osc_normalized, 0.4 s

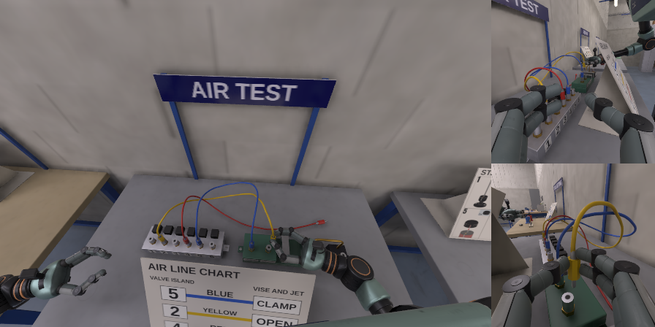R 340 -126 153, 52 85 -5, 86 -52 2, 7, tips 0 -12 144, 12 11 146, -12 13 146. L 309 382 182, 20 -98 1, -98 -20 -8, 28, tips 0 23 145, 12 -22 147, -12 -22 146. Base. Camera 130 -7 739, 69 -7 -72, -10 -99 0

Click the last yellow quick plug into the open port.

[-0.049, 0.037, -0.104, 0.058, -0.006, -0.041, 1.00, 0.000, 0.000, 0.000, 0.000, 0.000, 0.000, 0.000, 0.000, 0.000, 0.000, 0.000, 0.000, 0.000, 0.000, 0.000, 0.55, 0.000, 0.000, 0.000, 0.000, 0.000, 0.000, 0.000, 0.000, 0.000, 0.000, 0.000, 0.000]
